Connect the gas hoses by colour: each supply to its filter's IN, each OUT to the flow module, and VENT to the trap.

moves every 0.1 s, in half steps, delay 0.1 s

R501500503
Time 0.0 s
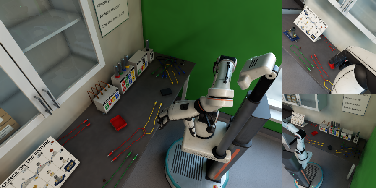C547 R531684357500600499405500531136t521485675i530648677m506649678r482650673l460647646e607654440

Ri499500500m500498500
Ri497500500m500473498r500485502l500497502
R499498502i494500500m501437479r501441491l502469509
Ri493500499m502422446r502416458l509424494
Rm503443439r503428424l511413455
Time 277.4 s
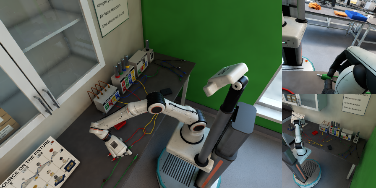C547 R457777380530593520554501416000t526554654i527581656m509565588r486561578l468560571e512675402

R518400558500552500500t505532480i507470480
R518402561501554498500
R519404564501554498500
R519408568501554498500
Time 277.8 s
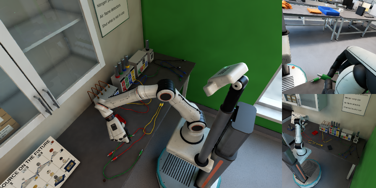C547 R461755392536593507516501401000t526554654i526581656m509565589r486561579l469560572e528663411

R521414569503556499500
R519422573503560499500
R519432573503560499500
R518446574503558499500
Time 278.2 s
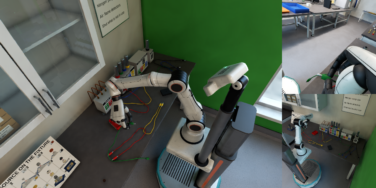C547 R464737407535593491471502404000t526554654i526581656m509565589r486561579l469560572e544655415

R518456574503558499500
R517468576503560499500
R514478577503560499500
R514488577503558499500
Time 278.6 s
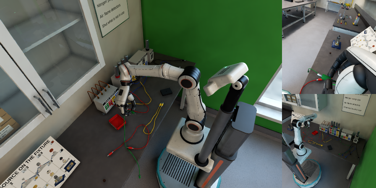C547 R467728423529593477432503427000t526554654i526581656m509565589r486561579l469560572e557652415

R514496577504558500500
R514500577504558500500
R514500577504560500500
R512500576504560500500
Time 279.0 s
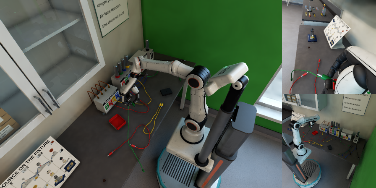C547 R469727439516593466406504465000t526554654i526581656m509565589r486561579l469560572e567650411

R513500574504558500500
R512502576504560498500
R513502574504560498500
R513502574505560498500
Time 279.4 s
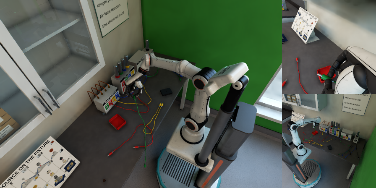C547 R471727456501593462401506511000t526554654i526581656m509565589r486561579l469560572e573650406

R513500574505558498500
R511504573504558498500
R511510573504560498500
R510520572504560498500
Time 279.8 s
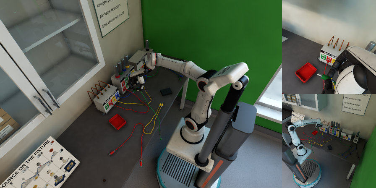C547 R472728473486593465416507553000t526554654i526581656m509565589r486561579l469560572e576650402

R510528572504558498500
R506540570504556498500
R504546566504554498500
R502550561505550496500
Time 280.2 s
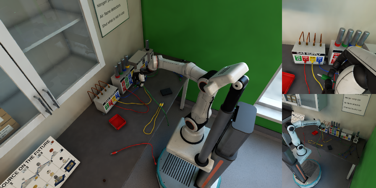C547 R474735489473593474447508584000t526554654i526581656m509565589r486561579l469560572e575650403

R501552556505544496500
R500556553504542498500
R499558550504540498500
R498560547504538498500
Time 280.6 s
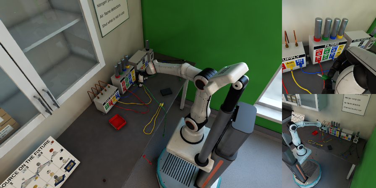C547 R474745501467593483475509596000t526554654i526581656m509565589r486561579l469560572e571650407

R497564549504538498500
R496566548502538497500
R496568548501538498500
R493576553501540498500
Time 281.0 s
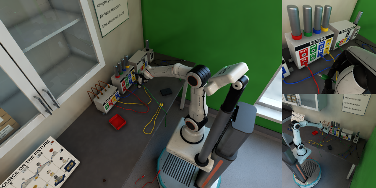C547 R473760514464593494508510599000t526554654i526581656m509565589r486561579l469560572e560652419

R487584559502544497500
R481588563502544497500
R472586565504540498500
R456580562504530498500
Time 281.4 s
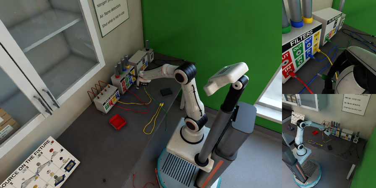C547 R471776526464593503536511593000t526554654i526581656m509565589r486561579l469560572e548657431

R434568555503516499500
R428552546503508499500
R436530535
R456512521
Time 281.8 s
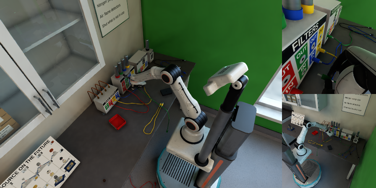C547 R459791539466594509551511586000t526554654i526581656m509565589r486561579l469560572e531671444

R480504507
Rt504532479i507469479
Rt504531480i507470480
Rt503527484i506473484m500500498r499501498l500500499
